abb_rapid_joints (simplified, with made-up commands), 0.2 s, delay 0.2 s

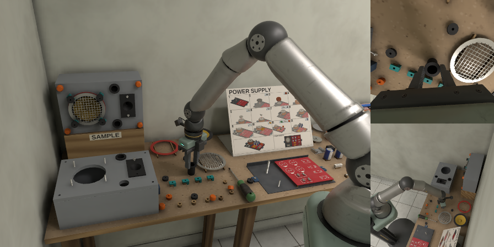R joints 30 50 2 95 -3 35 0, 524 -264 51, 0 0 -100, -44 -90 0, 36. Torso joints 566. Base. Camera 295 597 670, 26 -85 -45, -95 -31 4
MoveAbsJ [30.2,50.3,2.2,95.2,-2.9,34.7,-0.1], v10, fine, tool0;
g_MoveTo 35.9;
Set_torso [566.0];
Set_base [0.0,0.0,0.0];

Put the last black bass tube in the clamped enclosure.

MoveAbsJ [30.0,48.6,2.1,95.5,-2.7,36.0,0.3], v40, fine, tool0;
g_MoveTo 0.0;
Set_base [-0.1,0.0,0.0];
